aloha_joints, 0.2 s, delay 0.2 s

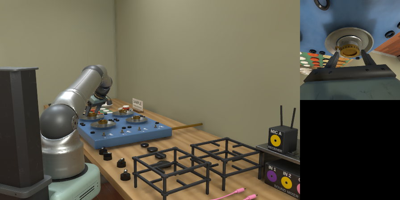R joints -15 67 14 40 18 59 112, 742 354 944, 10 52 -85, -98 18 0, 71. Torso joints 535. Base. Camera -657 -598 1307, 91 38 -17, 38 -93 -1
[-0.257, 1.177, 0.238, 0.690, 0.314, 1.023, 1.946, 0.65, 0.535, 0.000, 0.000, 0.000]

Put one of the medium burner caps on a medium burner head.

[-0.113, 0.951, 0.301, 1.029, 0.372, 0.951, 1.809, 0.65, 0.535, 0.000, 0.000, 0.000]
